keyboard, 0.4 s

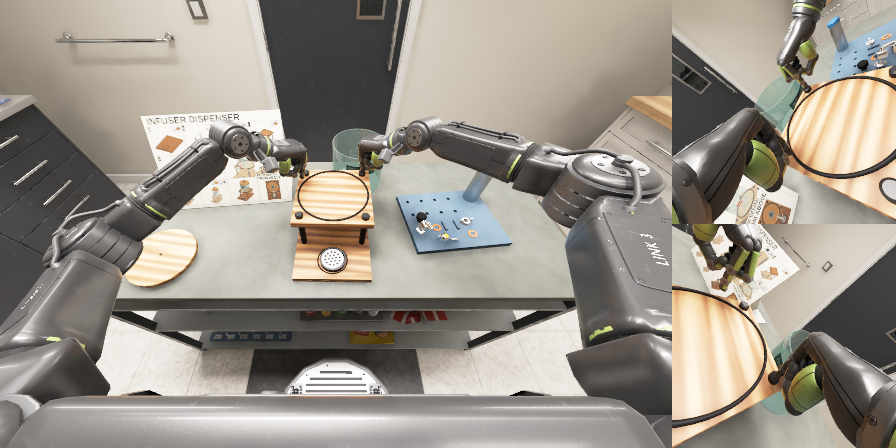R 84 434 560, -15 97 16, -68 -22 70, 0, tips 21 44 80, 18 46 124, 7 43 74, -10 40 66, -22 39 60. L -99 420 511, 16 97 16, -71 23 -67, 0, tips 21 -43 81, 18 -45 124, 6 -44 75, -10 -40 66, -22 -39 60. Base. Head 0 52. Camera 599, 0 79 62, 100 0 0

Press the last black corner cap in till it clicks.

R> d2 f16 s2 L> a1 f2 s75 index 0 -1 0
